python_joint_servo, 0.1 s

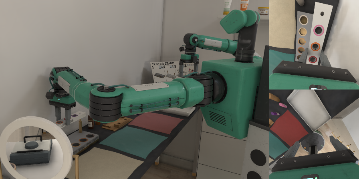R joints 108 37 -86 113 -71 98 -103, 486 -122 266, 0 0 -100, 0 -100 0, 110. L joints 84 90 -80 91 89 -94 120, 460 668 128, 0 1 -100, 88 48 0, 42. Torso joints 534. Base. Camera -581 1009 567, 79 -55 -26, -56 -83 3
right.servo_j([1.883, 0.651, -1.496, 1.968, -1.237, 1.713, -1.791])
right.gripper.move(0.110)
left.servo_j([1.460, 1.576, -1.395, 1.591, 1.560, -1.636, 2.087])
left.gripper.move(0.042)
torso.move(0.534)
base.move(0.000, 0.000, 0.000)

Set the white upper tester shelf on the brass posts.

left.servo_j([1.457, 1.578, -1.396, 1.595, 1.561, -1.632, 2.088])
left.gripper.move(0.032)
